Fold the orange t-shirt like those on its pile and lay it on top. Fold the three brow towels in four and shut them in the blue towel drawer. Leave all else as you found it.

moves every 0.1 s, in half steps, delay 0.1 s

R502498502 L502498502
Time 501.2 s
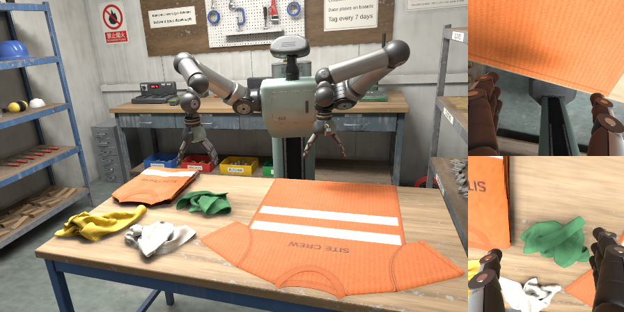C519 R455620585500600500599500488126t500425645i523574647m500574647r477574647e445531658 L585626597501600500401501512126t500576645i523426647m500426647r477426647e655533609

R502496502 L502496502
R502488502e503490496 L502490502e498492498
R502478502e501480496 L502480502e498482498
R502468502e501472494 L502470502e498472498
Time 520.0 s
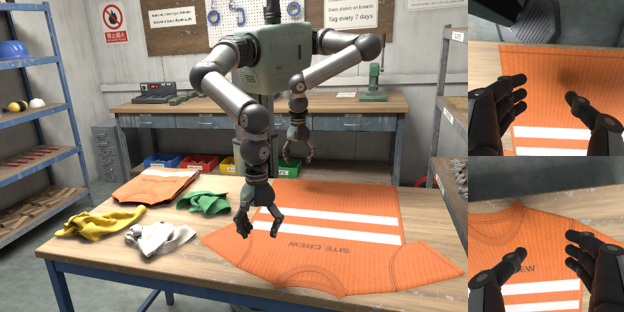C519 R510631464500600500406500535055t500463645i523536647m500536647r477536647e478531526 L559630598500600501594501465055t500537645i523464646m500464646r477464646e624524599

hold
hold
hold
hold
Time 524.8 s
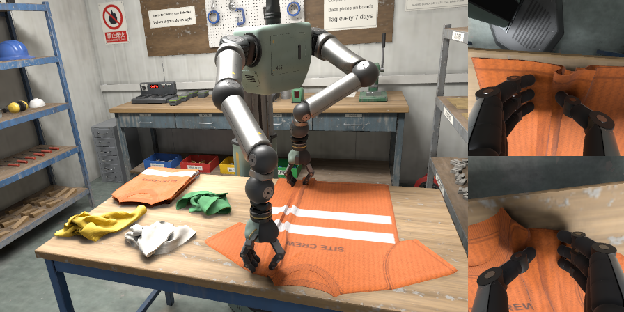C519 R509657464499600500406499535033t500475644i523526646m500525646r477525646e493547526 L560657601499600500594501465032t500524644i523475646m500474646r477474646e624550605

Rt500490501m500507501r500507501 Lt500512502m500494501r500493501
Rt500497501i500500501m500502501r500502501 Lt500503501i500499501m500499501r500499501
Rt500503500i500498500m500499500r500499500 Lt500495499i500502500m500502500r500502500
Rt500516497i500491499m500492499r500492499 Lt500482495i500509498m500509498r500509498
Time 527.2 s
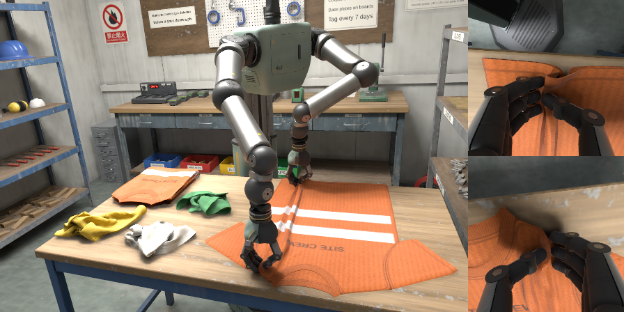C519 R509658464498600500406498535003t500494638i523514643m500514644r477514644e493547526 L559657601499600501594501465000t500503636i523491642m500487643r477490642e624550605

Rt500496503i500500501m500500501r500501501 Lt500500502i500500502m500505500r500500501
Rt500492505i500503502m500502502r500503502 Lt500507504i500495503m500501501r500496502
Rt500488505i500505502m500505502r500505502 Lt500514506i500491503m500495502r500492503
Rt500488504i500505502m500506502r500506502 Lt500516506i500490503m500494502r500491503
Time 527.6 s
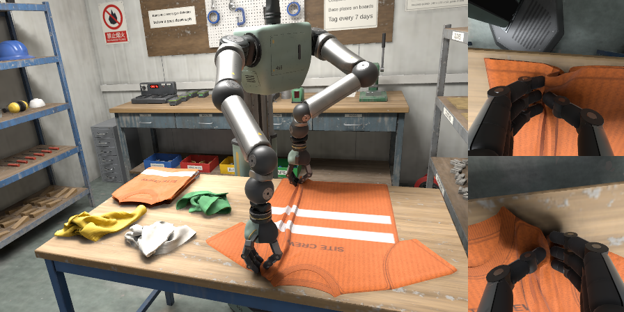C519 R509657464499600500406499535007t500490642i523515645m500514645r477514645e493547526 L559657601499600500594501465001t500506640i523490644m500487645r477489644e624550605

Rt500489503i500505501m500506502r500506502 Lt500515505i500490502m500492502r500491502
Rt500490502i500504501m500506502r500506502 Lt500513503i500491502m500492502r500492502
Rt500491502 Lt500511503i500492502m500493502r500493502
Ri500501500m500505501r500505501 Li500494502m500494502r500494502
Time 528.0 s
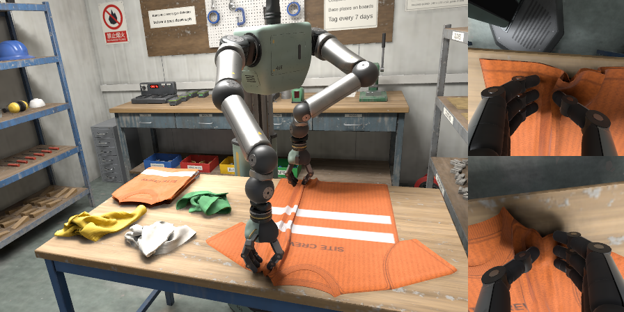C519 R509657464499600500406499535020t500481644i523519646m500518646r477518646e493547526 L560657602499600500594501465020t500520644i523481646m500482646r477482646e624550605

Rt500498501m500501501r500501501 Lt500502501i500498501m500498501r500498501
Rt500508498i500496499m500496499r500496499 Lt500491497i500504499m500504499r500504499
Rt500517493i500491497m500490497r500491497 Lt500481493i500510497m500510497r500510497
Rt500525488i500486495m500486495r500486495 Lt500474488i500514495m500514495r500514495
Rt500520491i500489497r500489497 Lt500480491
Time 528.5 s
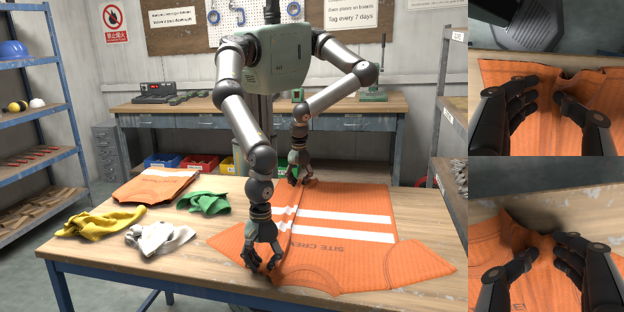C519 R509657464499600500406499535014t500484643i523517646m500516645r477516645e493547526 L559657602499600500594501465015t500516643i523483646m500483646r477483646e624550605

Rt500508497i500495499m500495499r500495499 Lt500491497i500506499m500507499r500506499
Rt500501501i500500501m500497500r500500501 Lt500499501i500500502m500504500r500501501
Rt500497503i500503502m500497501r500503502 Lt500502502i500497503m500503501r500499502
Rt500497503m500498501 Lt500502502
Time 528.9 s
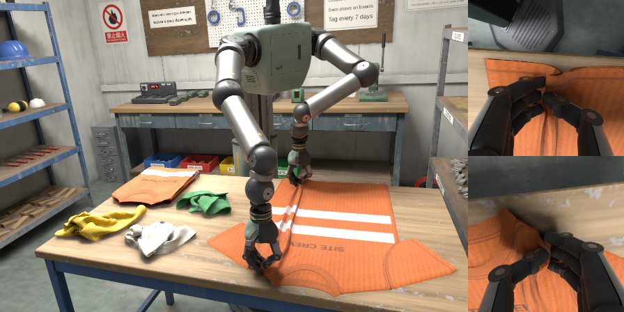C519 R509657464499600500406499535000t500495639i523508643m500512644r477507643e493547526 L559657601499600500594501465000t500506640i523492643m500488645r477491644e624550605

Rt500496503r500503502 Lt500503502m500502500r500499501
Rt500502500i500499500m500496499r500499500 Lt500499500i500500501m500504499r500501500
Rt500504499i500497500m500496499r500498500 Lt500497499i500501500r500502500
Rt500512495i500493498m500492498r500494498 Lt500490496i500505499m500507498r500505499
Rt500516491i500491497m500489496r500491497 Lt500483491i500508496m500512496r500509496
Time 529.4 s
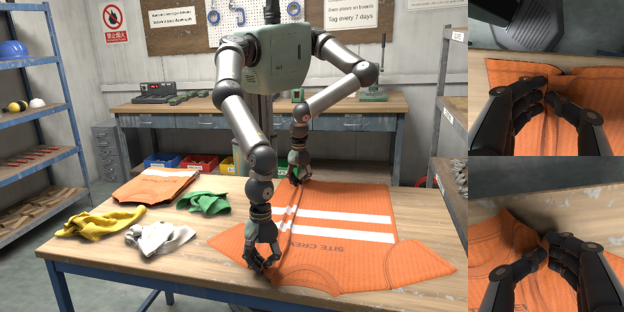C519 R509657464499600500406499535000t500493641i523508645m500511645r477508644e493547526 L559657602499600500594501465001t500508642i523491645m500489645r477491645e624550605

Rt500521487i500488495m500484494r500489495 Lt500478487i500512495m500515494r500512495
Rt500522486m500483494r500490496 Lt500478486m500517494r500512495
Rt500522486i500493497m500482493r500492497 Lt500478486i500508497
Rt500522486m500481493 Lt500478485m500519493r500509496
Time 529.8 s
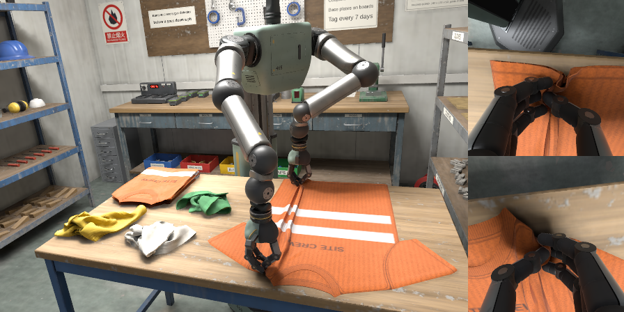C519 R509657464499600500406499535000t500496641i523498640m500512645r477499641e493547526 L560657601499600500594501465000t500504641i523501641m500488645r477498643e624550605

Ri500497499 Lt500478485
Rm500480492r500496498
Rm500479492r500496498
Rt500521486
Li500503499
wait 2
Rt500522485 Lm500520493
R501496504500498500500i500499500 L504500503t500478485
R510484502498498500500 L508492501498498498500
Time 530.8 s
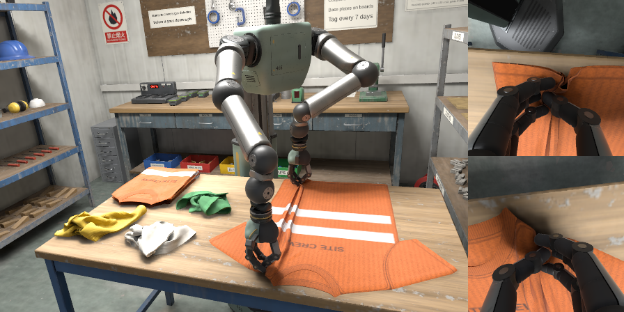C519 R510657464499600500406499535000t500497641i523494639m500512646r477496641e493547526 L560657601499600500594501465000t500504641i523503641m500488646r477499642e624550605

R519474497496498499500t500521486r500496498 L513486498498496498500r500508497
R527466495494496499500i500499500m500476491 L515482497498496500500t500478486i500503499
R531462496494496501500i500499500m500475490r500496499 L519480497m500522491
R536458494494498501500 L521478498498496500500r500507497
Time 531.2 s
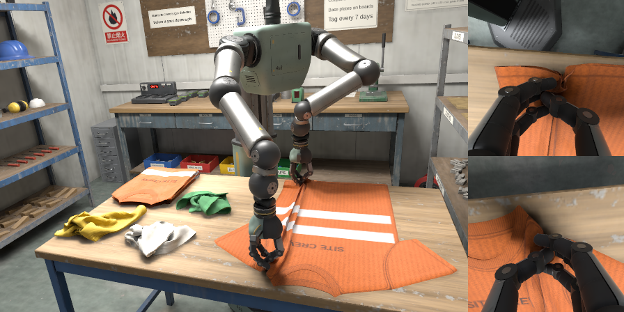C519 R513653463499600498406500533000t500502639i523493639m500515648r477496640e491544525 L562654601500600500594500467000t500502640i523505640m500487647r477501642e626548605

R538456495496498501500t500517488i500498500m500473489r500495499 L523476498498496502500t500479486m500523491
R540454491493496503500r500495498 L525474496498496502500i500501499m500524490
R544452492493496503500t500517488 L527472495498496500500t500479485r500507496
R548448492493496503500i500499499m500472488 L527472495498496500500i500501500
